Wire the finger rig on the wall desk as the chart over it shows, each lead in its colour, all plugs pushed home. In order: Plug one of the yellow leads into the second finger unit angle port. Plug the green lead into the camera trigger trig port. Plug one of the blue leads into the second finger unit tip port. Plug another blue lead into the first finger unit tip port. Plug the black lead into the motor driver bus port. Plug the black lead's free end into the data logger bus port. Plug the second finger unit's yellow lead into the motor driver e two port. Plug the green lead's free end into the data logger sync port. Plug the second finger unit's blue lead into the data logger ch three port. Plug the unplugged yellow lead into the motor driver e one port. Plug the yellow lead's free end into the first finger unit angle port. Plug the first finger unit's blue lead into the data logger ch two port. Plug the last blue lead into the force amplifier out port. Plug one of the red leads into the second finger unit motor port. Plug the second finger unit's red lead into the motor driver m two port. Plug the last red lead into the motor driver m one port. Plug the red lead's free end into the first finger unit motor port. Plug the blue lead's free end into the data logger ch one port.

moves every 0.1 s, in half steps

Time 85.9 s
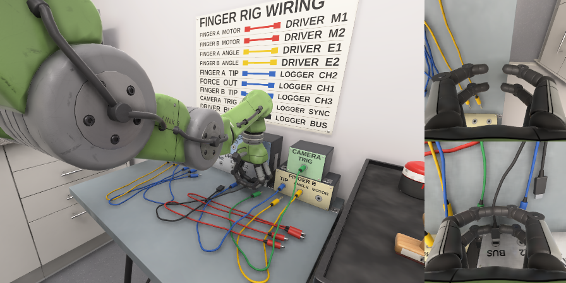C518 R532586397501600501424500565000t518492629i518503629m482514630r482486630e492524330 L427576436500600500424500565021t518518631i518481630m482482631r482518631e397530367

R508500506505500496500
R508500506
R507502505
R508500506m500474482
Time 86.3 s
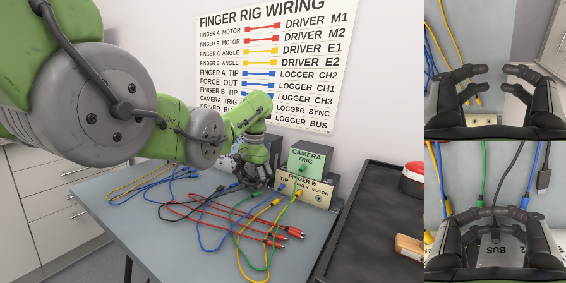C518 R534586398503600503424500565000t518492629i518503629m482514630r482486630e492524330 L427576436500600500424500565021t518518631i518481630m482482631r482518631e397530367

R509498508
R511494509
R512492511
R514492514
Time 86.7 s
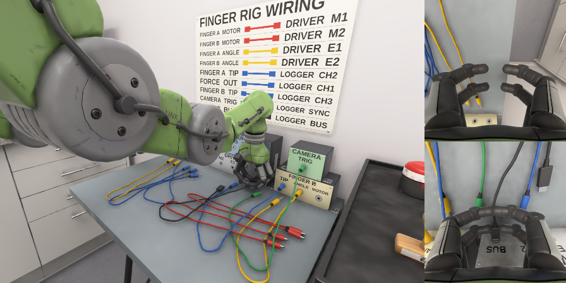C518 R535586399502600503424500565000t518492629i518503629m482514630r482486630e494523332 L427576435500600500424500565021t518518631i518481630m482482631r482518631e397530367

R516490515
R513492512
R513490512
R502500499500500500500
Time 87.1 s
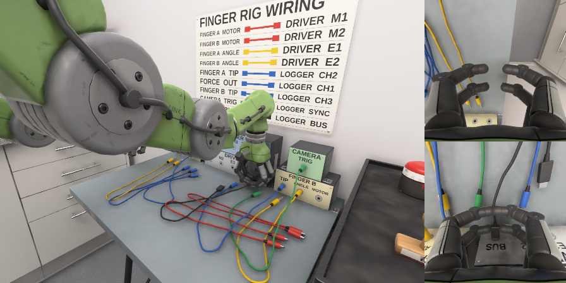C518 R535586400502600502424500565000t518492629i518503629m482514630r482486630e495521333 L427576435500600500424500565021t518518631i518481630m482482631r482518631e397530367

R502498499502500499500
hold
hold
hold
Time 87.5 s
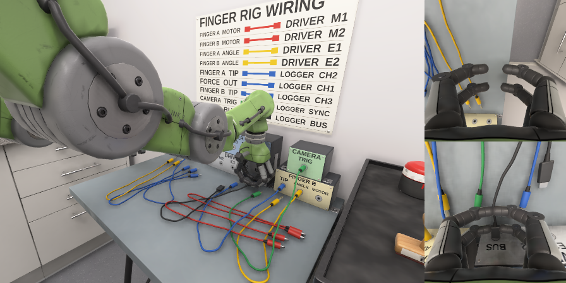C518 R535586400503600503424500565000t518492629i518503629m482514630r482486630e494522332 L427576436500600500424500565021t518518631i518481630m482482631r482518631e397530367

hold
R500496497
R498496494
Rt501510493i500485488m500481488r500519488
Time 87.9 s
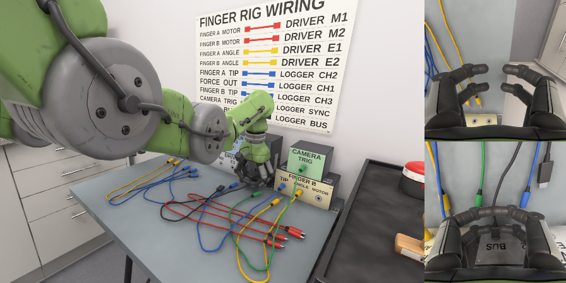C518 R535586400503600503424500565000t518492629i518503629m482514630r482486630e494523332 L427576436500600500424500565021t518518631i518481630m482482631r482518631e397530367

Rt500497498i500503497m500495496r500505496
Rt500488501i500516501m500505500r500495500
Rt500487503i500519502m500507501r500493501
Rt501488503i500518503m500508501r500493501
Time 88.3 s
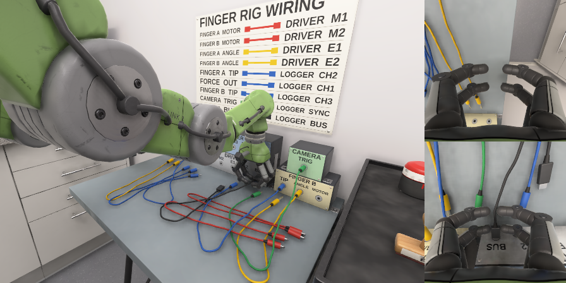C518 R535586400503600503424500565015t518483630i518514629m482517630r482483630e493523332 L427576436500600500424500565021t518518631i518481630m482482631r482518631e397530367

Rt500496501i500508501m500505501
Ri500501500m500501500r500499500
Ri500498500
Rt500501500r500501500
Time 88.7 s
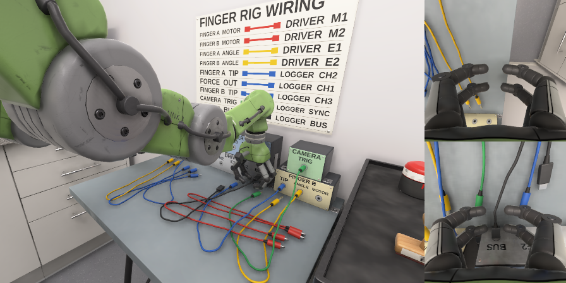C518 R535586400503600503424500565027t518479631i518522630m482521631r482479630e493523332 L427576436500600500424500565021t518518631i518481630m482482631r482518631e397530367

hold
hold
hold
hold
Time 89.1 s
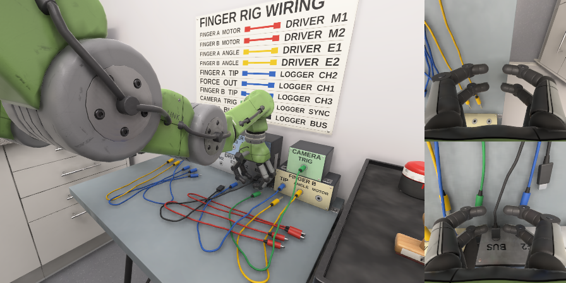C518 R535586400503600503424500565025t518479631i518520630m482521631r482480630e493523332 L427576436500600500424500565021t518518631i518481630m482482631r482518631e397530367

R500498497
hold
hold
R499498496
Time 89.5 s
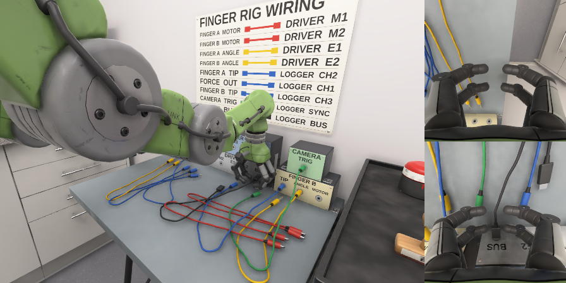C518 R535586400503600503424500565025t518479631i518520630m482521631r482480630e493523332 L427576436500600500424500565021t518518631i518481630m482482631r482518631e397530367

hold
hold
R499498498
hold
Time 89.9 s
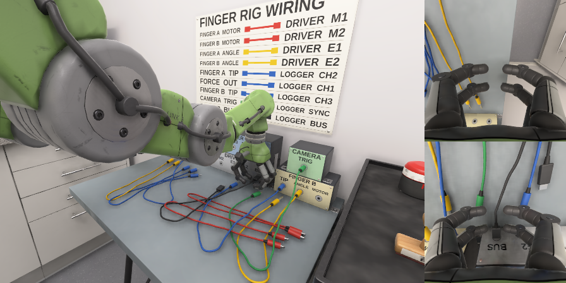C518 R535585400503600503424500565025t518479631i518520630m482521631r482480630e493523331 L427576436500600500424500565021t518518631i518481630m482482631r482518631e397530367

hold
hold
hold
hold
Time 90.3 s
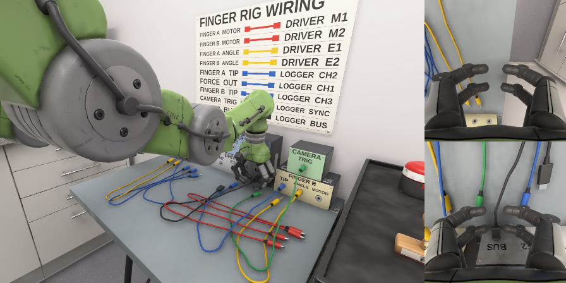C518 R535585400503600503424500565025t518479631i518520630m482521631r482480630e493523331 L427576436500600500424500565021t518518631i518481630m482482631r482518631e397530367

hold
hold
R495478494497500503500
R488460489495498504500
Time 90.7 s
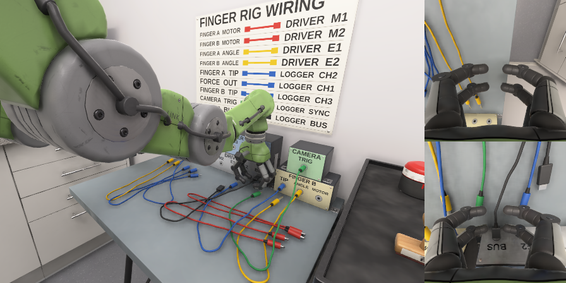C518 R535584399502600502424500565025t518479631i518520630m482521631r482480630e493522332 L427576436500600500424500565021t518518631i518481630m482482631r482518631e397530367

R468458488495494504500
R442472484497492503500
R412484486498486501500
R392496484500482500500
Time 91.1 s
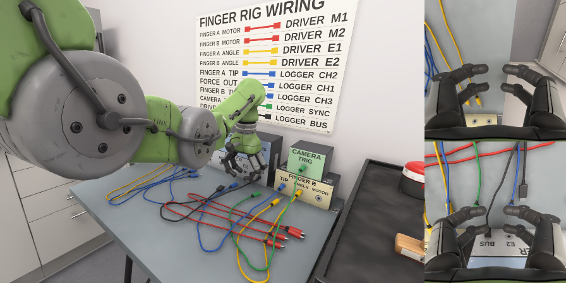C518 R524578397500600501420500561025t518479631i518520630m482521631r482480630e488524328 L427576436500600500424500565021t518518631i518481630m482482631r482518631e397530367

R392508484500482500500
R410518487498484501500
R445534491498490501500
R479542497
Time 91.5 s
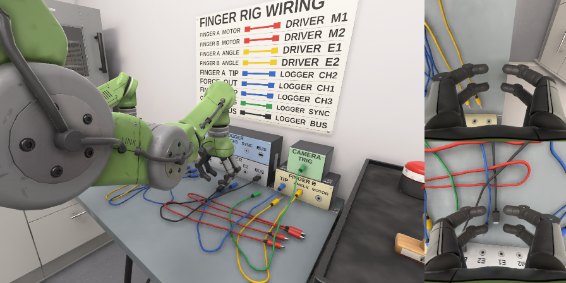C518 R506582395501600501414500552025t518479631i518520630m482521631r482480630e479530323 L427576436500600500424500565021t518518631i518481630m482482631r482518631e397530367

R496532498
hold
hold
R499498496
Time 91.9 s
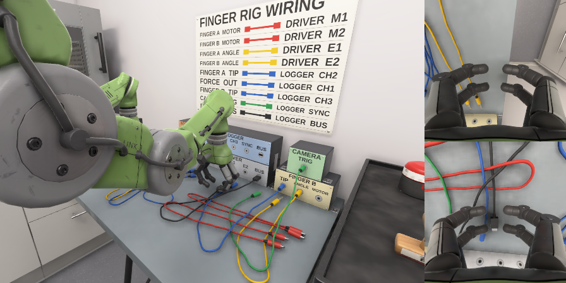C518 R506586395500600500414500552025t518479631i518520630m482521631r482480630e478531323 L427576436500600500424500565021t518518631i518481630m482482631r482518631e397530367

hold
hold
R494506502500516500500
R488514505498530501500
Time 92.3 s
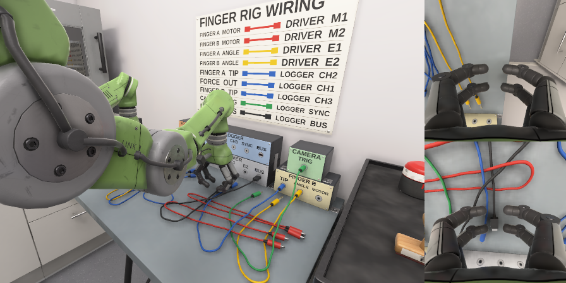C518 R506586395500600500416500555025t518479631i518520630m482521631r482480630e478532323 L427576436500600500424500565021t518518631i518481630m482482631r482518631e397530367

R490524503498524501500
R494528500
R491520502500498500500
R485510505500494500500
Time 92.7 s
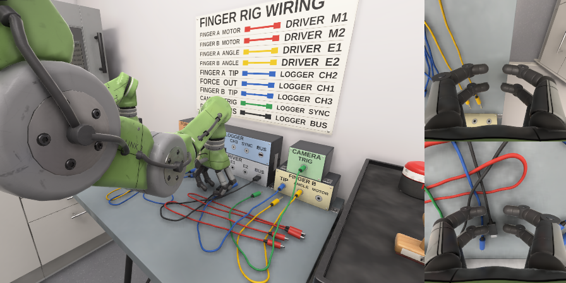C518 R504590396500600500423500564025t518479631i518520630m482521631r482481628e478533324 L427576436500600500424500565021t518518631i518481630m482482631r482518631e397530367

R480508507500492500500r500499503
R480510507501490502500
R485510505r500499504
R492510499t500501499
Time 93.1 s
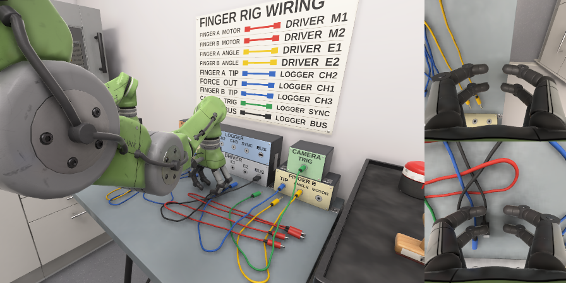C518 R501590398501600501419501559026t518479631i518520630m482521631r482480628e477533324 L427576436500600500424500565021t518518631i518481630m482482631r482518631e397530367

Rr500499505
hold
Rr500499505
Rr500498506
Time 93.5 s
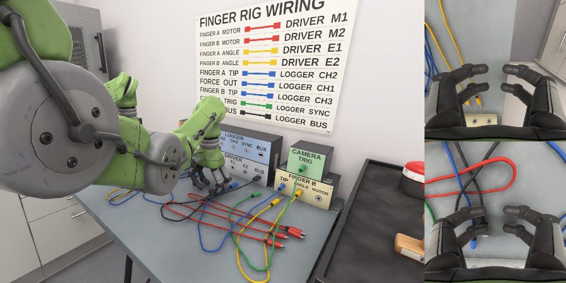C518 R501590398501600501419500559025t518479630i518520630m482521631r482481629e476533324 L427576436500600500424500565021t518518631i518481630m482482631r482518631e397530367

Rr500497506
R499510496497500503500
R500514500495514504500r500496506
R503516503497528505500t500502500i500498500m500498500r500500504
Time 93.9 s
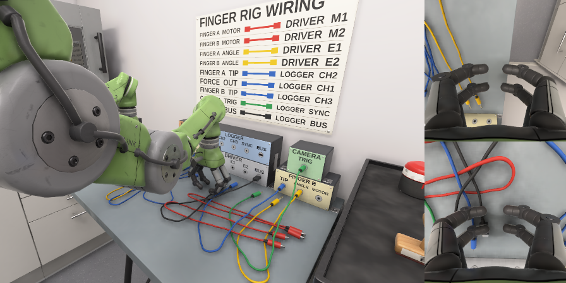C518 R501590398501600500421501562025t518480630i518520630m482521631r482481629e477532325 L427576436500600500424500565021t518518631i518481630m482482631r482518631e397530367

R501516502498524504500t500505500i500495500m500495500r500504502
R502516499498510504500
Rt500504500i500495500m500495500r500503502
Rt500503500i500495500m500495500r500502503
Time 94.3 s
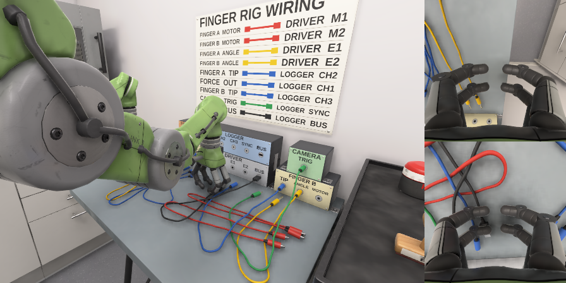C518 R501590399500600500429500570015t518484630i518516630m482516631r482486627e477532326 L427576436500600500424500565021t518518631i518481630m482482631r482518631e397530367

Rt500503500i500495500m500495500r500502503
Rt500503500i500495500m500495500
Rt500503500i500495500m500495500r500501504
Rt500504500i500495500m500495500r500500504
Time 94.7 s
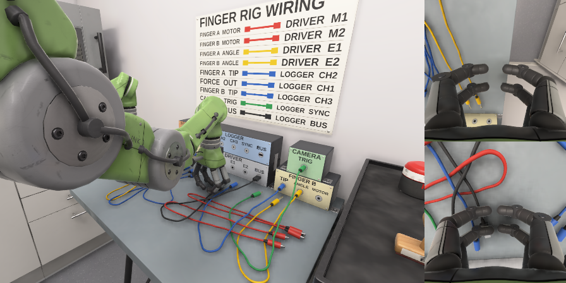C518 R501591399500600500429500570006t518488630i518510631m482510631r482490626e477532326 L427576436500600500424500565021t518518631i518481630m482482631r482518631e397530367

Rt500504500i500495500m500495500r500500504
Rt500504500i500495500m500495500r500500504
Rt500504500i500497500r500500504
Rt500504500r500500504
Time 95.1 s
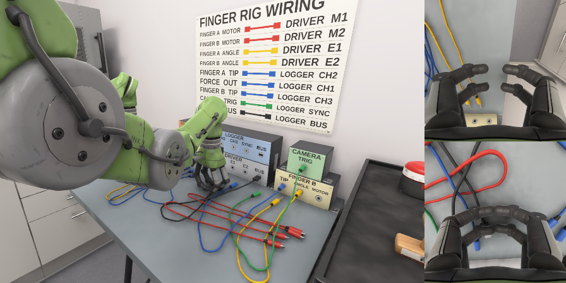C518 R501591399500600500429500570000t518493631i518506631m482505631r482492627e477532326 L427576436500600500424500565021t518518631i518481630m482482631r482518631e397530367

Rt500504500r500501504
hold
hold
Rr500501503
R500500500500500500500
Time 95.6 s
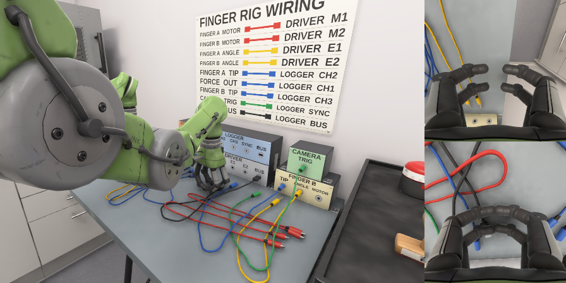C518 R501590399500600500429500570000t518494632i518507632m482506631r482492628e477532326 L427576436500600500424500565021t518518631i518481630m482482631r482518631e397530367

Rr500501503
Rr500502502
Rt500501499r500501502
Rt500503498i500495497m500495497r500501500
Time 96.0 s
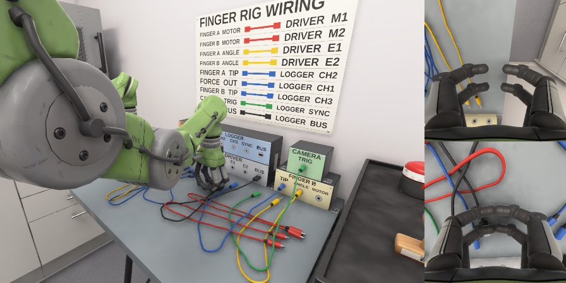C518 R501590400500600500429500570000t518494632i518507632m482506632r482493629e477532326 L427576436500600500424500565021t518518631i518481630m482482631r482518631e397530367

hold
R500498497500500500500
Rt500502498i500496497
hold
